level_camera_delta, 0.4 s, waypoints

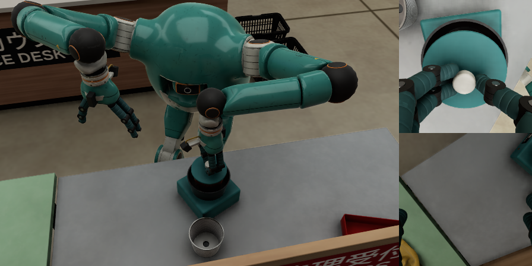R -230 666 632, 0 100 0, 96 0 -27, 126, tips 0 -75 146, 12 74 147, -12 74 147. L 28 815 618, 0 100 0, -43 0 90, 15, tips 0 17 144, 12 -15 146, -12 -15 146. Base. Camera 1696, 0 74 67, 100 0 0

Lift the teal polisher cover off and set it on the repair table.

L481472476500515500485t500487495i500510497m500510497 B500500500
